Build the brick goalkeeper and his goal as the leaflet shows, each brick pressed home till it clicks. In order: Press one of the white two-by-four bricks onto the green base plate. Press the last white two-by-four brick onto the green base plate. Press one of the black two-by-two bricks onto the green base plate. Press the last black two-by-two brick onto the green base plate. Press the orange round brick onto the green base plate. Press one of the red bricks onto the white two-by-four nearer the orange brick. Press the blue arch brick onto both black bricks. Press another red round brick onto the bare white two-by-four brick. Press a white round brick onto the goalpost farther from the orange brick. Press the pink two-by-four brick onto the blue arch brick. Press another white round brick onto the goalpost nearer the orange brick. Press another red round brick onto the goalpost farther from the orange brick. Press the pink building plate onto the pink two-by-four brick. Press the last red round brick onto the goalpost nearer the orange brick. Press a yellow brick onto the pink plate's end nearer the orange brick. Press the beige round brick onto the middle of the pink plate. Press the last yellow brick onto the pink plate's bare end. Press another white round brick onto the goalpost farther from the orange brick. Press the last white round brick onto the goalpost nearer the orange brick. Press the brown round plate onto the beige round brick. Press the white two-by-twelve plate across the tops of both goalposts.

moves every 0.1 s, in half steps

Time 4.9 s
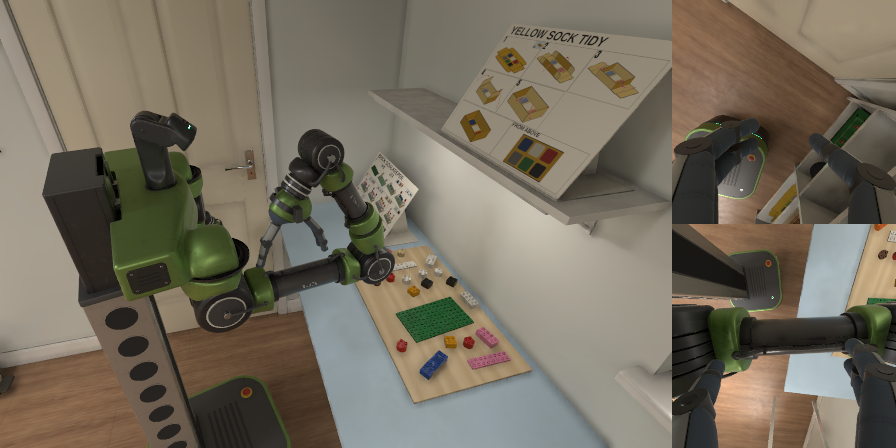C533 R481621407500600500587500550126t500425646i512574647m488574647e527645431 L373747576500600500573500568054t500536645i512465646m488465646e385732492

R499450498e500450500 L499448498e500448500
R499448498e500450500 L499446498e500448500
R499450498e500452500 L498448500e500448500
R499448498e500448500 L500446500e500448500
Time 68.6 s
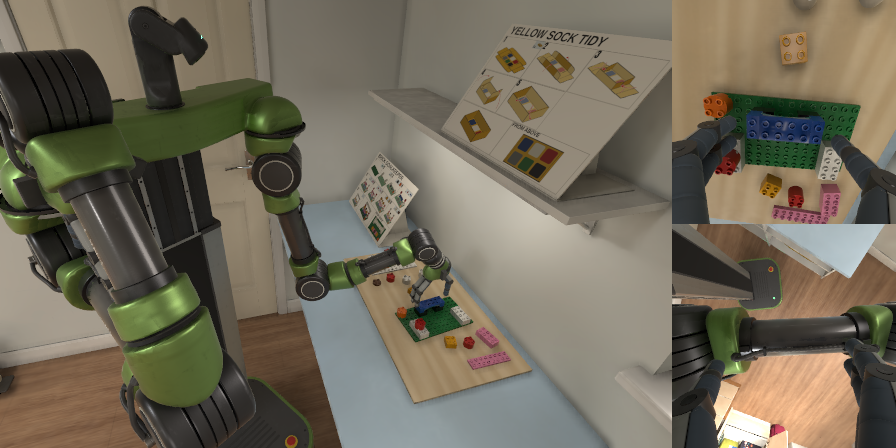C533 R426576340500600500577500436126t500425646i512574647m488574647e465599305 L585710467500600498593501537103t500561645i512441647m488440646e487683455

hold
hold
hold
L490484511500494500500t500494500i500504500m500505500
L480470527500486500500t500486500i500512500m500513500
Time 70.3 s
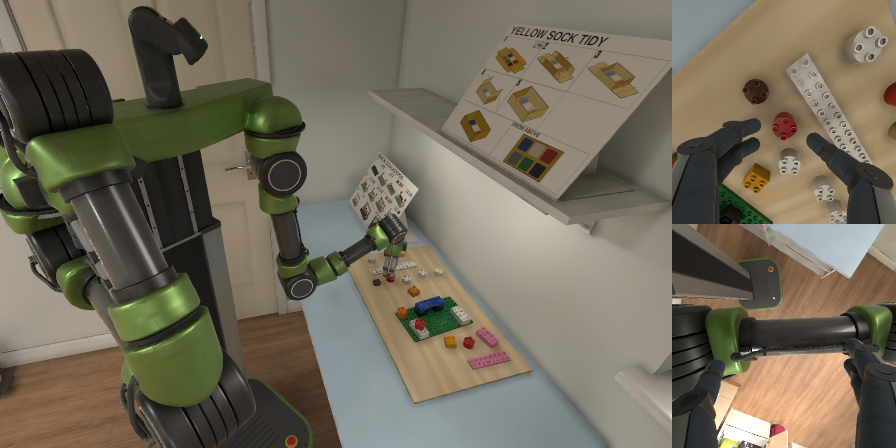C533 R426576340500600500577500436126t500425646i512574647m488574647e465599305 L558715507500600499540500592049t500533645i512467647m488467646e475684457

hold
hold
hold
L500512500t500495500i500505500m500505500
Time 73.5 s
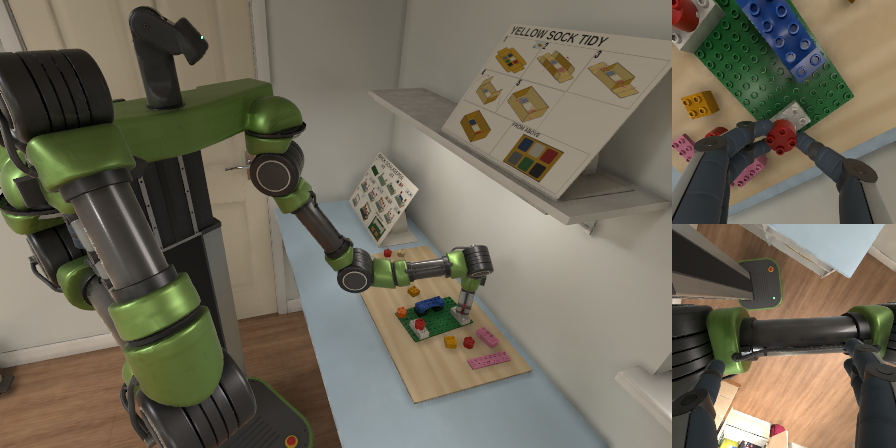C533 R426576340500600500577500436126t500425646i512574647m488574647e465599305 L610713460498600496539505592022t500519644i512480646m488480646e519669451

hold
hold
L497502501500498500500
L497506503500496500500
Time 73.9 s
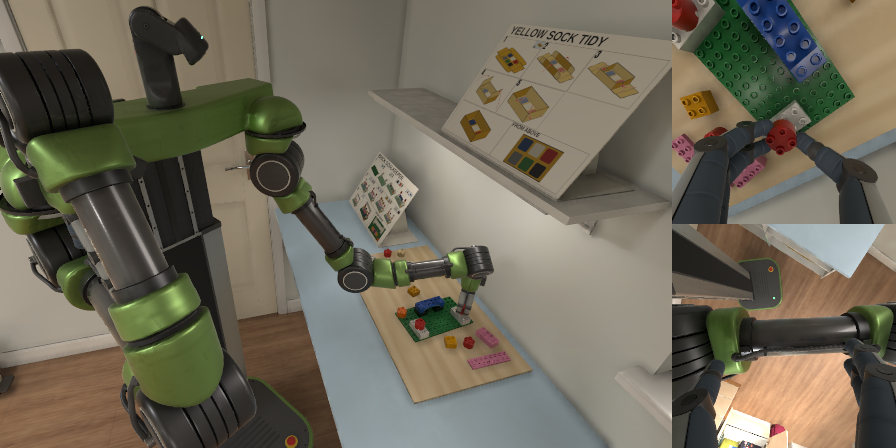C533 R426576340500600500577500436126t500425646i512574647m488574647e465599305 L610713460498600496539505592022t500519644i512480646m488480646e519669451

L497508503
L497508501
L497508501
L496508501
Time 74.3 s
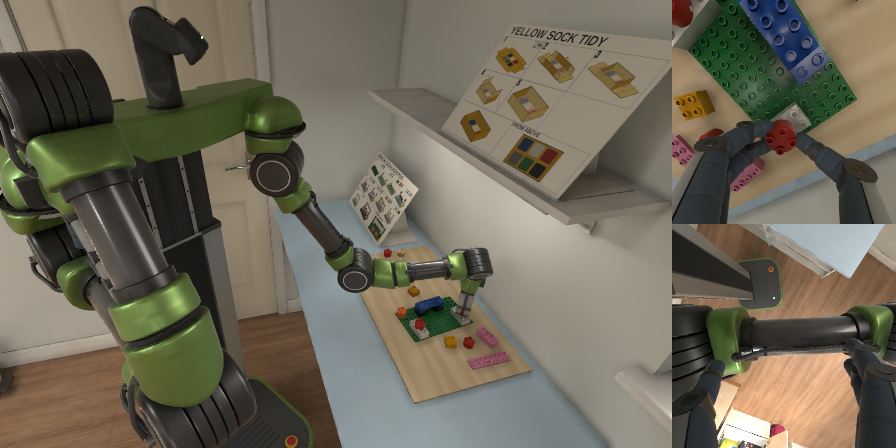C533 R426576340500600500577500436126t500425646i512574647m488574647e465599305 L610715460498600496537505593022t500519644i512480646m488480646e519669451

L497512501
L497516501
L498520499
L496524499500500500500
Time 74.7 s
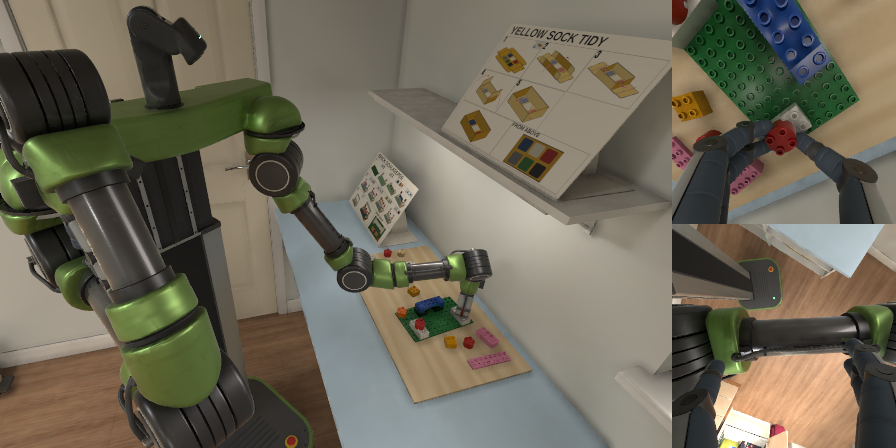C533 R426576340500600500577500436126t500425646i512574647m488574647e465599305 L610716460499600496537504593022t500519644i512480646m488481646e519669451

hold
hold
L497508501
L496500501
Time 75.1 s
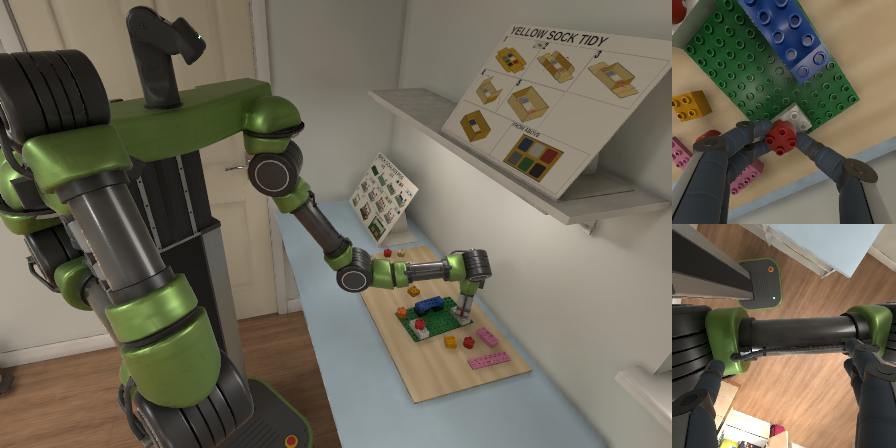C533 R426576340500600500577500436126t500425646i512574647m488574647e465599305 L610716460499600496537504593021t500519644i512480646m488481646e519669451

L496498501
hold
hold
hold
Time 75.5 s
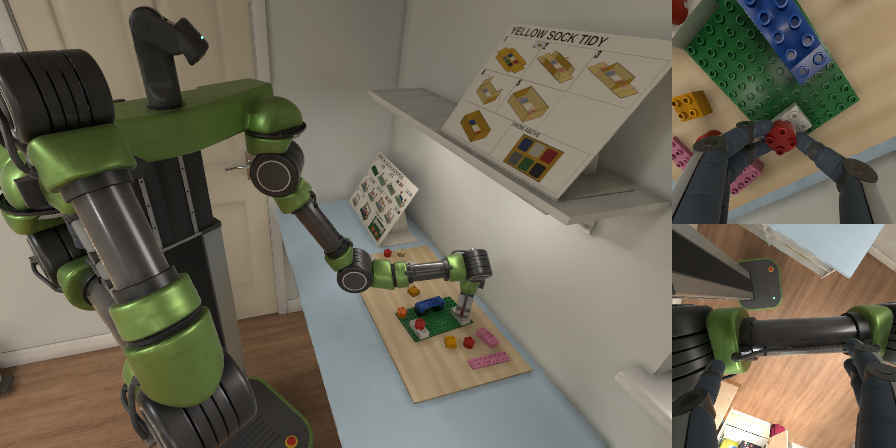C533 R426576340500600500577500436126t500425646i512574647m488574647e465599305 L610716460498600496537505593022t500519644i512480646m488481646e519670451

hold
L498498499t500482493i500516495m500514495
L498496499t500494498i500505499m500505499
L498490499t500501500i500499500m500499500
L498482499t500502500i500498500m500498500
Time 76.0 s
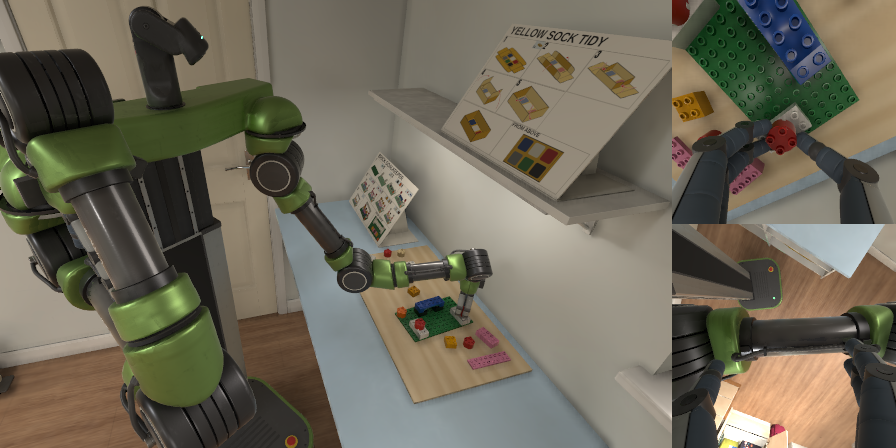C533 R426576340500600500577500436126t500425646i512574647m488574647e465599305 L610716460498600496537505593024t500520644i512479647m488479647e519670451

L497464501t500503500i500497500m500497500
L496448505t500503500i500497500m500497500
L487446525t500506501i500496500m500495500
L478454552501498498500i500496500
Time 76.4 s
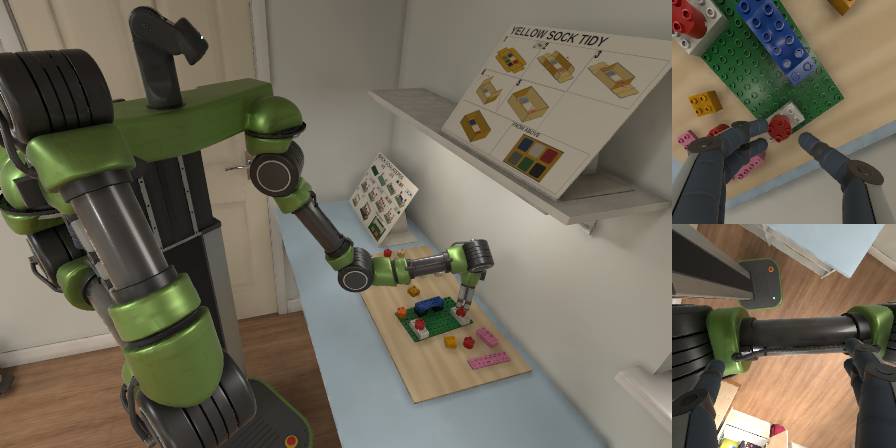C533 R426576340500600500577500436126t500425646i512574647m488574647e465599305 L609708462499600496537504593034t500526645i512474647m488474647e519669451

L463472591503496499500
L451486621503494499500t500502500
L444502641504492499500m500499500
L440514646t500501500
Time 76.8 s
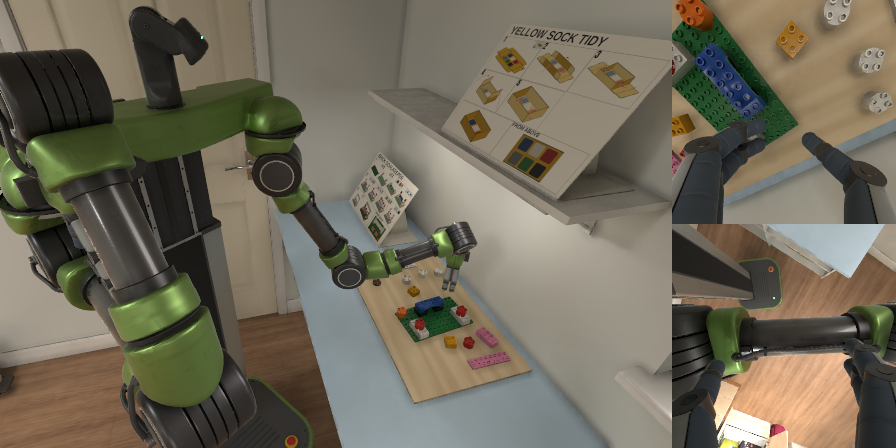C533 R426576340500600500577500436126t500425646i512574647m488574647e465599305 L601706483500600497534503594039t500528645i512472647m488472647e514672458

L441524645504494499500
L443528637504494499500
L451532619504494499500
L461532597
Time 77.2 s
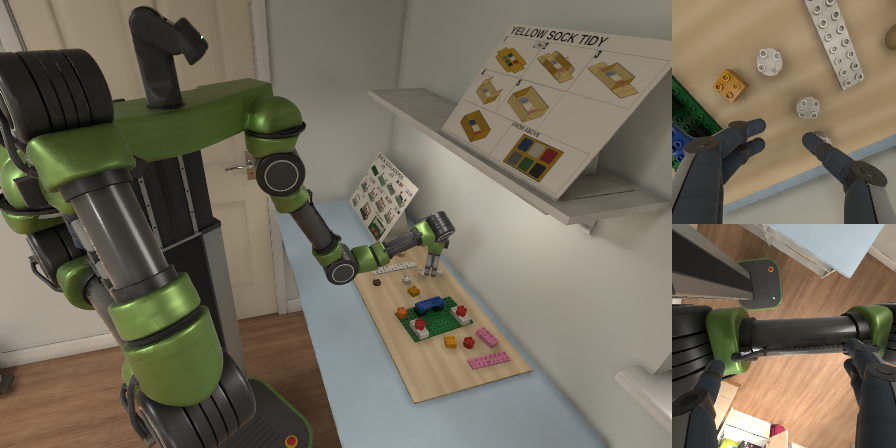C533 R426576340500600500577500436126t500425646i512574647m488574647e465599305 L592711506500600499531501595039t500529645i512472647m488472647e507675465

L472532564503496499500
L481528538
L490520518
hold
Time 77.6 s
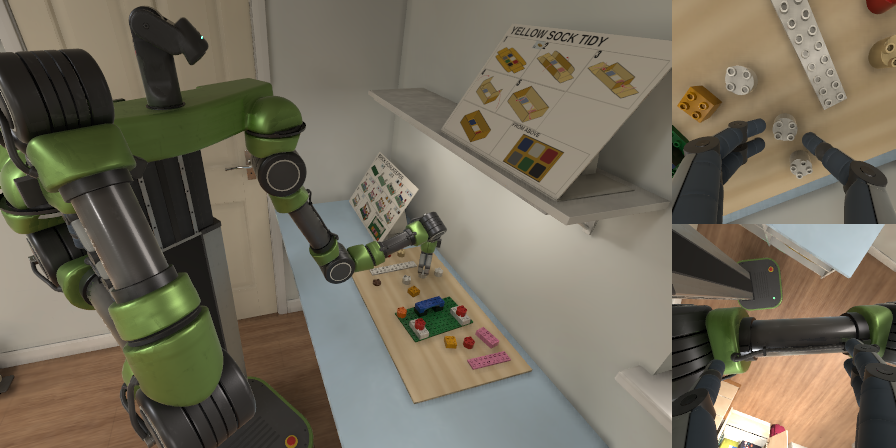C533 R426576340500600500577500436126t500425646i512574647m488574647e465599305 L590716513500600500530500596039t500529645i512472647m488472647e505676467

hold
hold
L498512499t500503500i500498500m500498500
L500526500
L498534499500502500500t500502500
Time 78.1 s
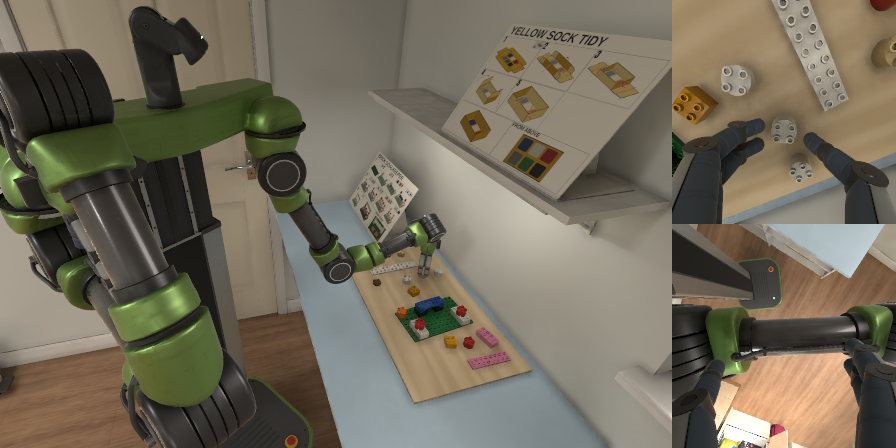C533 R426576340500600500577500436126t500425646i512574647m488574647e465599305 L590718513500600500529500596043t500531645i512471647m488471647e504676467

L498530499
hold
L497508501
L497500501
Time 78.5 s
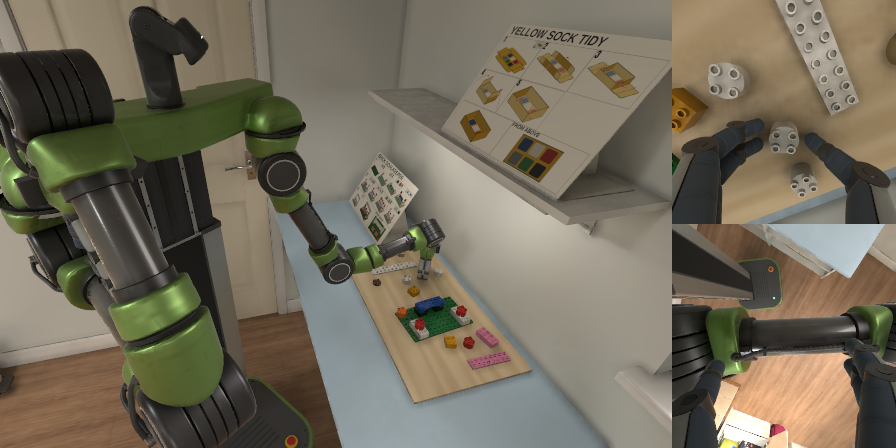C533 R426576340500600500577500436126t500425646i512574647m488574647e465599305 L590722513500600500530500595044t500531645i512470647m488470647e504676467

hold
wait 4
L497496497
hold
hold
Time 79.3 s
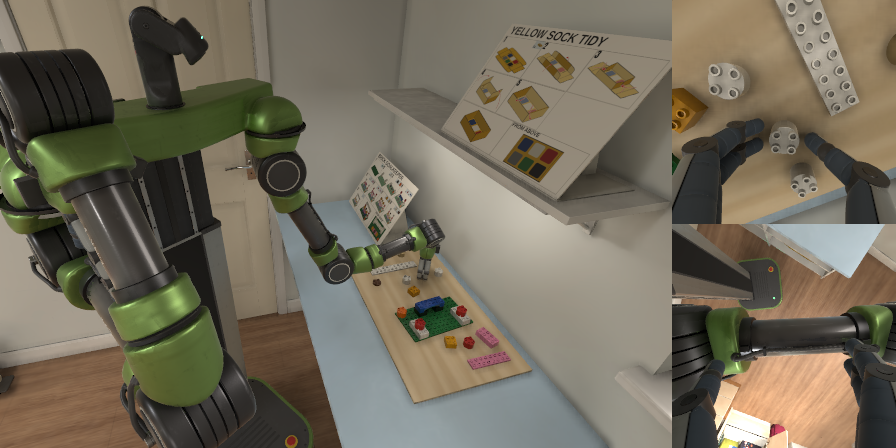C533 R426576340500600500577500436126t500425646i512574647m488574647e465599305 L590722513500600500530500595044t500531645i512470647m488470647e504676467

hold
L497498501t500496500i500505500m500504500
Lt500495500m500505500
Lt500495500i500505500m500505500
Lt500495500i500506500m500505500
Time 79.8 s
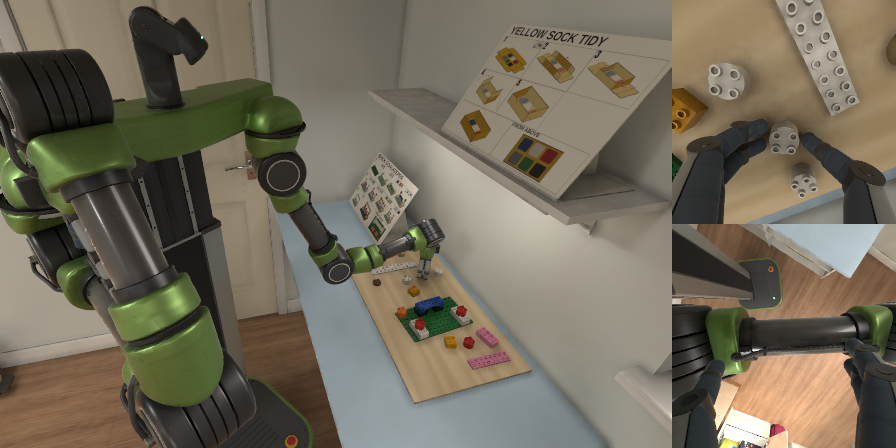C533 R426576340500600500577500436126t500425646i512574647m488574647e465599305 L590722513500600500530500595035t500527645i512475647m488475647e504676467

L498498499t500495500i500505500m500505500
Lt500495500i500506500m500505500
Lt500495500i500506500m500505500
Lt500501500i500501500m500502500
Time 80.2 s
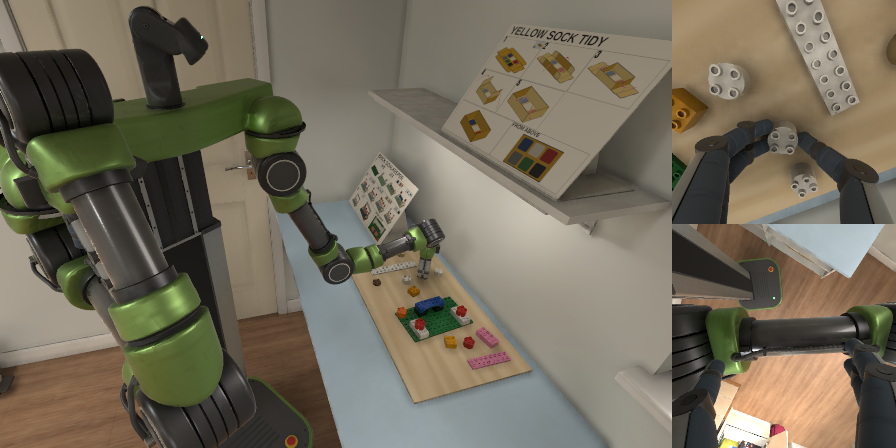C533 R426576340500600500577500436126t500425646i512574647m488574647e465599305 L590722513500600500530500595026t500522646i512480647m488479647e504676467

Lt500490496i500508497m500508497
Lt500479491i500516493m500515494
Lt500471486i500522490m500521491
Lt500473487i500521491
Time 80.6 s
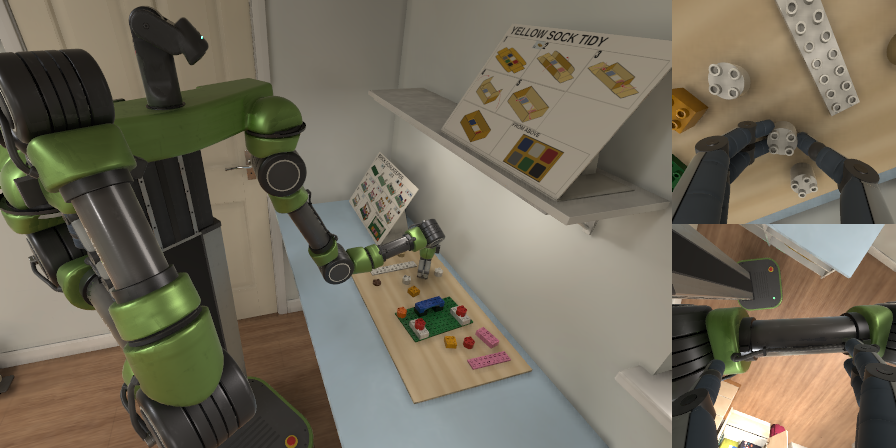C533 R426576340500600500577500436126t500425646i512574647m488574647e465599305 L590722513500600500530500595022t500520644i512481646m488480646e504676467

Lt500474488
hold
L498494499
L499476496
L502454488500506500500
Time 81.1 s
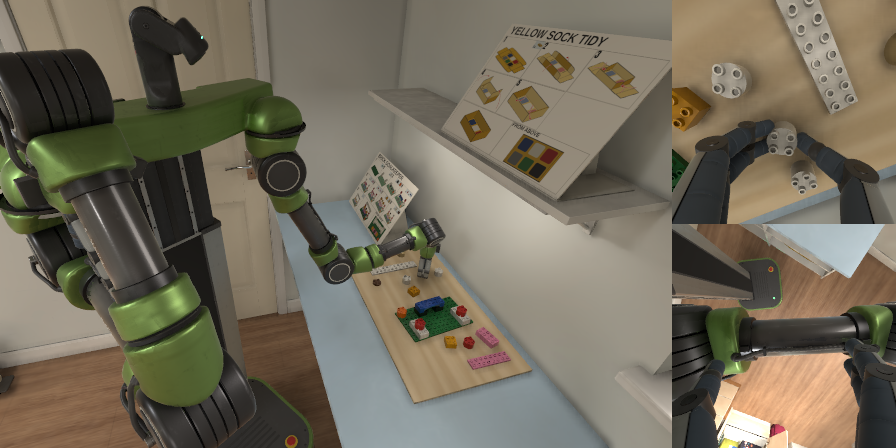C533 R426576340500600500577500436126t500425646i512574647m488574647e465599305 L590722513500600500530500595022t500520644i512481646m488480646e504676467

L513436460500518500500
L524430428497534501500
L538438393497550501500
L545448372497560501500
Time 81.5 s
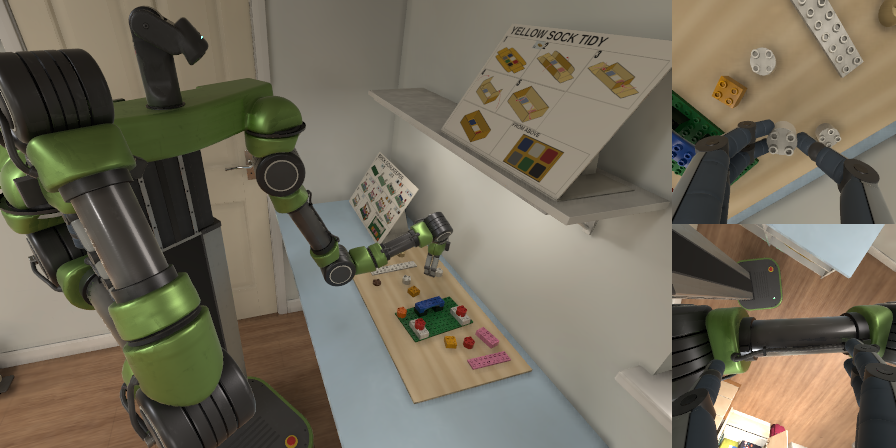C533 R426576340500600500577500436126t500425646i512574647m488574647e465599305 L595710500499600499550501587022t500520644i512481646m488480646e505676464

L552462359497566501500
L552472357497568503500
L551482361497566503500
L546490370497562503500
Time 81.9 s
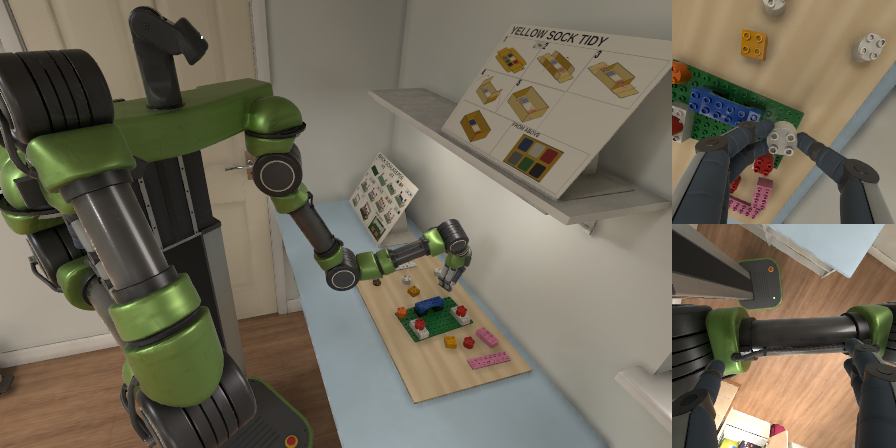C533 R426576340500600500577500436126t500425646i512574647m488574647e465599305 L604705475497600499580503560022t500520644i512481646m488480646e509675458

L540496389496552501500
L530502411496542501500
L517512443498526499500
L509518467498516499500
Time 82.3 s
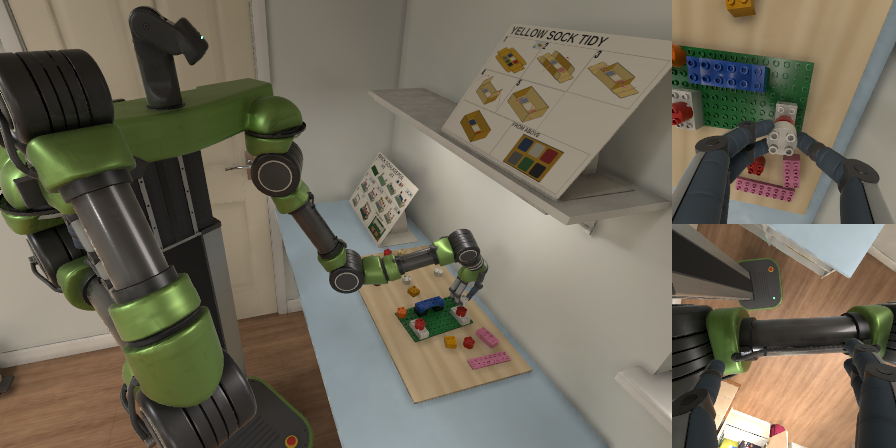C533 R426576340500600500577500436126t500425646i512574647m488574647e465599305 L609706461495600499591505540022t500520644i512481646m488480646e513673454

L503516486
hold
hold
hold
L497504501
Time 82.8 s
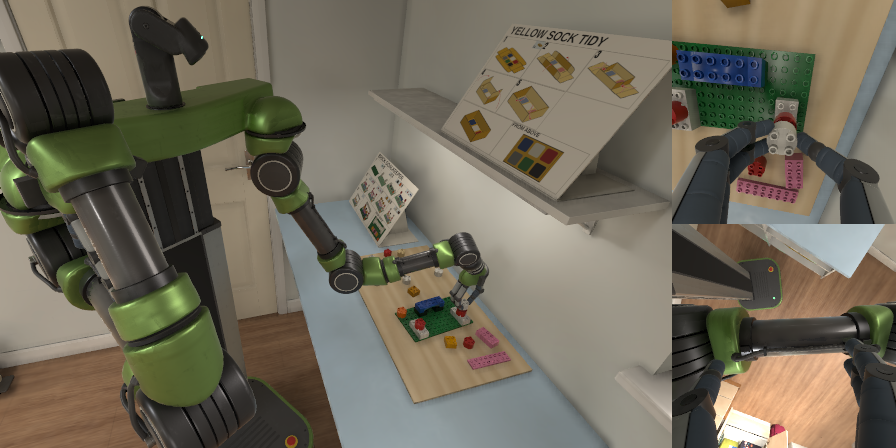C533 R426576340500600500577500436126t500425646i512574647m488574647e465599305 L610708459496600498593505537022t500520644i512481646m488480646e512673454

L499508502t500475489i500522491m500522491
L499510502
L499508502
L497508501
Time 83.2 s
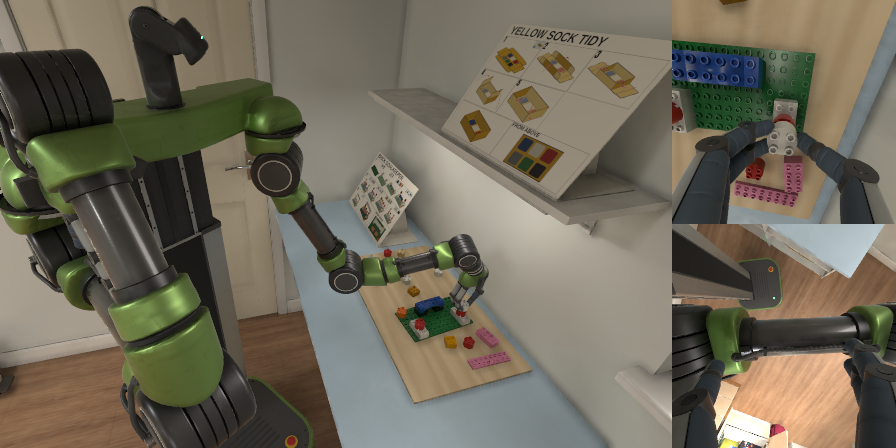C533 R426576340500600500577500436126t500425646i512574647m488574647e465599305 L610710459496600498593505537022t500520644i512481646m488481646e512673454

L496508501
L496512501
L497516501
L497522501
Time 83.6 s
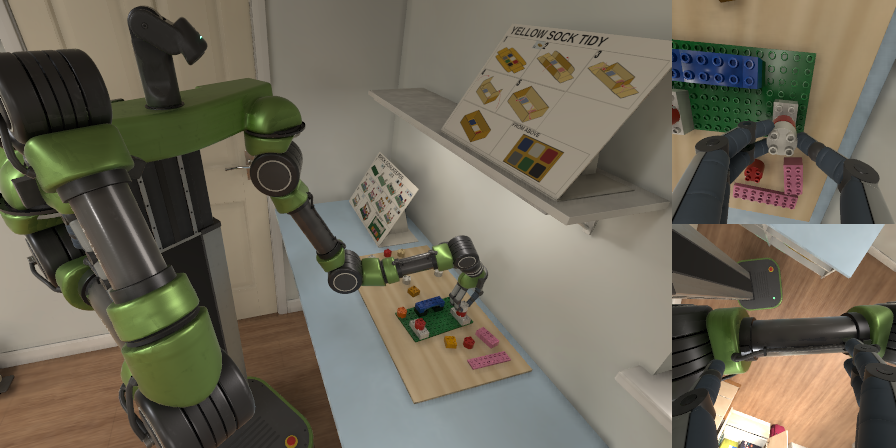C533 R426576340500600500577500436126t500425646i512574647m488574647e465599305 L610711460496600498593504537022t500520644i512481646m488481646e512674454

L497524501
L497520501
L496518501
L496510501t500475488i500521491m500521492
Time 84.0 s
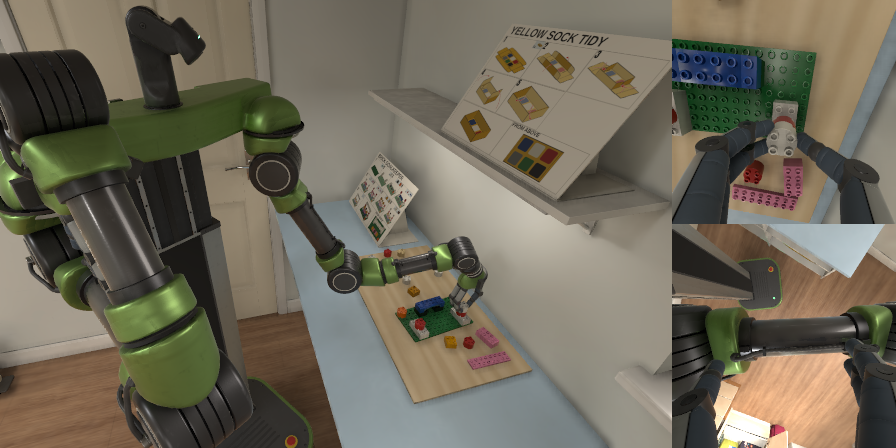C533 R426576340500600500577500436126t500425646i512574647m488574647e465599305 L610712459497600498593504537022t500520644i512481646m488481646e512674454

L496500501
L496498501
hold
hold
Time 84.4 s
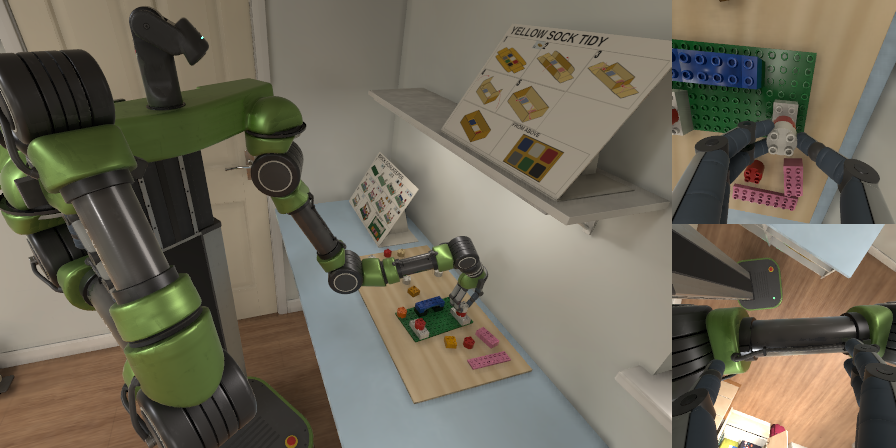C533 R427576340500600500577500436126t500425646i512574647m488574647e465599305 L610712460496600498593505537022t500520644i512481646m488480646e512674454

hold
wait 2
L498498499t500481492i500516494m500516494
L498496499t500493498i500506499m500506499
L498490499t500501500i500499500m500499500
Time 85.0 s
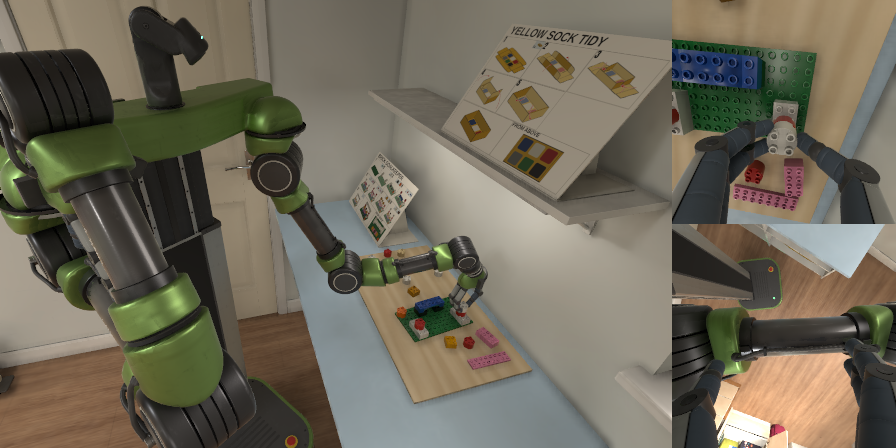C533 R426576340500600500577500436126t500425646i512574647m488574647e465599305 L610712460496600498593505537023t500520644i512481646m488480646e512674454

L498482499t500502500i500498500m500498500
L500468500t500503500i500497500m500497500
L501456498t500503500i500497500m500497500
L510458482501496498500t500513501i500487500m500488500
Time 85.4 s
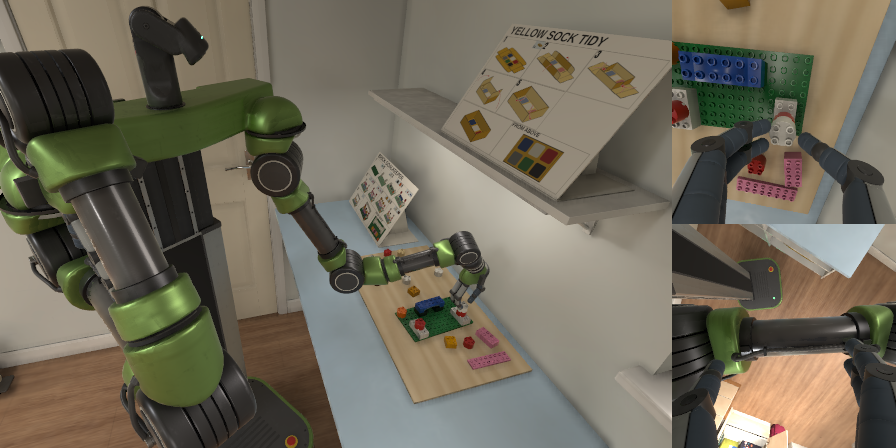C533 R426576340500600500577500436126t500425646i512574647m488574647e465599305 L610707459496600498593505537030t500524644i512478647m488477647e513673454

L524472460501494498500t500511501
L545496431503488497500t500509501m500491500
L560518409504486495500
L561538407504484495500i500498500
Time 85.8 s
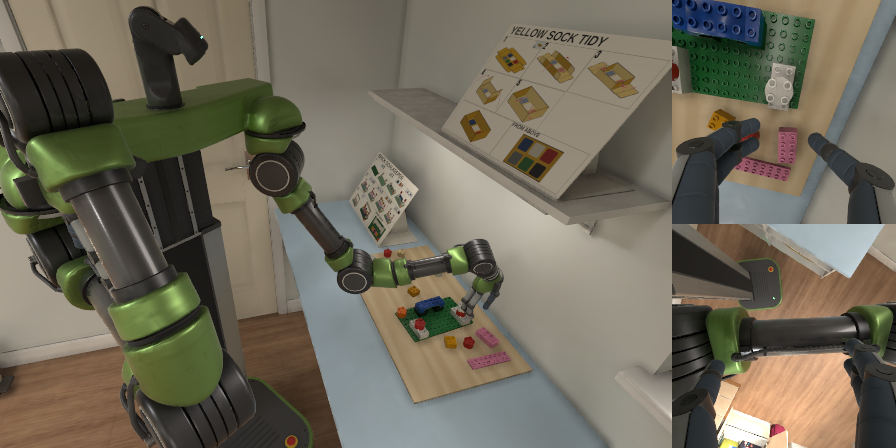C533 R426576340500600500577500436126t500425646i512574647m488574647e465599305 L619706447498600499590502544053t500535645i512466647m488466647e519669449

L551548418502488494500
L532548448501492496500
L516540472
L506526489
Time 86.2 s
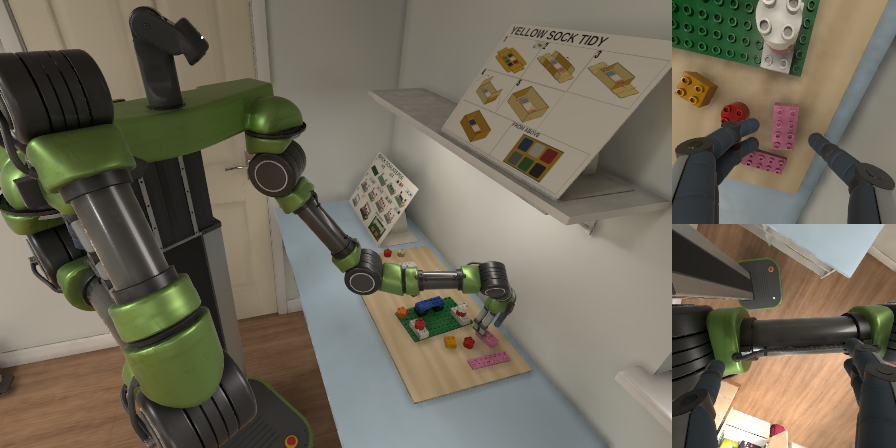C533 R426576340500600500577500436126t500425646i512574647m488574647e465599305 L625715438499600500588501548053t500536645i512465647m488465647e524665444

L499512496499498497500
hold
hold
hold
